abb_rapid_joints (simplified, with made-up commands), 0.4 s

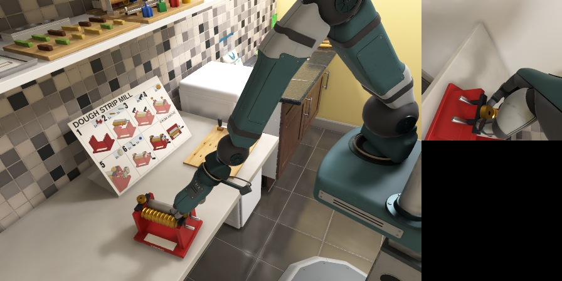R joints -54 29 125 -19 -40, 377 420 987, 44 -4 -89, 9 100 0, 13, tips 15 27 124, 15 66 125, 7 43 75. Torso joints 722. Base. Camera -51 699 1585, 59 -55 -59, -72 -69 -8
MoveAbsJ [-54.0,29.4,124.7,-18.5,-39.6], v10, fine, tool0;
g_MoveTo 13.2;
Set_thumb [15.3,26.7,124.4];
Set_index [15.1,66.3,125.4];
Set_middle [6.6,43.4,74.5];
Set_torso [722.4];
Set_base [0.0,0.0,0.0];

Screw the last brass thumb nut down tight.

MoveAbsJ [-53.9,29.3,124.2,-17.0,-37.7], v20, fine, tool0;
g_MoveTo 0.0;
Set_thumb [18.1,53.1,115.6];
Set_index [20.0,40.5,115.6];
Set_middle [6.7,43.5,70.3];
Set_base [0.1,0.0,0.0];
